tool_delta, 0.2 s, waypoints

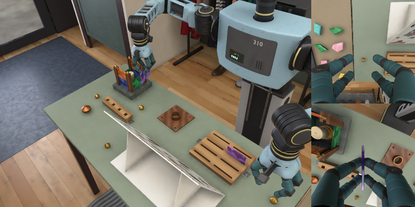R -115 697 991, 1 100 -1, 90 -1 -44, 0, tips 18 -7 130, 19 7 131, -19 7 131, -19 -8 131. L 241 643 370, 0 100 0, -67 0 74, 34, tips 19 25 131, 19 -25 131, -19 -25 131, -19 25 131. Base. Camera 895, -6 67 74, 100 10 0

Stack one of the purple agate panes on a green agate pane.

R540429482501500527501t500516491i500476485m500475485r500524486 L500500500500500500500t500500500i500500500m500500500r500501500 B500500500
